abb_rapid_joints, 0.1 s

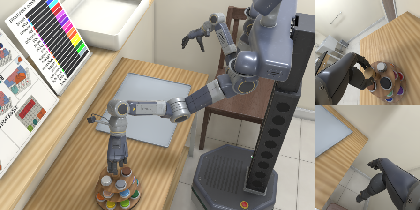R joints 6 12 33 119 16 -100 -33, 402 -341 118, 0 0 -100, 100 0 0, 96, tips 15 -12 123, 21 106 124, 4 106 125, -13 107 122, -28 104 102. L joints 25 62 23 56 -53 -93 53, 485 617 189, 0 0 -100, 27 -96 0, 31, tips 16 -24 124, 24 -69 126, 7 -69 125, -10 -40 60, -21 -40 54. Torso joints 556. Base. Camera 63 1384 1357, 22 -68 -70, -95 -31 0
T_ROB_R: MoveAbsJ [5.6,12.4,33.0,119.2,16.3,-99.7,-32.7], vmax, fine, tool0;
T_ROB_R: g_MoveTo 96.0;
T_ROB_R: Set_thumb [15.0,-12.0,123.1];
T_ROB_R: Set_index [21.1,105.6,124.2];
T_ROB_R: Set_middle [4.0,106.3,125.3];
T_ROB_R: Set_ring [-12.5,106.7,121.6];
T_ROB_R: Set_little [-28.1,104.4,102.2];
T_ROB_L: MoveAbsJ [24.5,61.7,22.8,56.0,-53.4,-93.1,53.2], vmax, fine, tool0;
T_ROB_L: g_MoveTo 30.5;
T_ROB_L: Set_thumb [15.8,-23.8,124.2];
T_ROB_L: Set_index [23.6,-69.1,125.7];
T_ROB_L: Set_middle [6.6,-69.5,125.2];
T_ROB_L: Set_ring [-9.9,-40.3,59.5];
T_ROB_L: Set_little [-21.0,-39.8,54.0];
Set_torso [556.4];
Set_base [0.0,0.0,0.0];

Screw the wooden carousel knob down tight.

T_ROB_R: MoveAbsJ [5.5,12.4,33.0,119.1,16.3,-99.6,-32.7], vmax, fine, tool0;
T_ROB_L: MoveAbsJ [25.3,56.1,24.6,67.6,-40.9,-86.3,26.2], vmax, fine, tool0;
T_ROB_L: g_MoveTo 15.6;
T_ROB_L: Set_thumb [15.8,-36.5,121.3];
T_ROB_L: Set_index [22.8,-62.6,124.4];
T_ROB_L: Set_middle [6.5,-63.1,123.3];
T_ROB_L: Set_ring [-9.9,-40.9,57.7];
T_ROB_L: Set_little [-20.8,-40.0,52.3];
